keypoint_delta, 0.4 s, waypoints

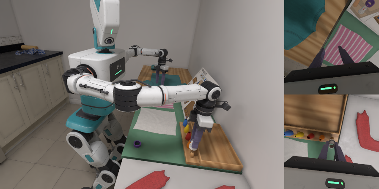R 256 475 488, -1 100 1, -13 1 -99, 24. L 174 474 1178, 0 100 0, 54 0 -84, 60. Base. Camera 577, 2 45 89, 100 -5 0

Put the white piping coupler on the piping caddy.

R502506500498501473504500521 L499500500502500500502500500 B500500500
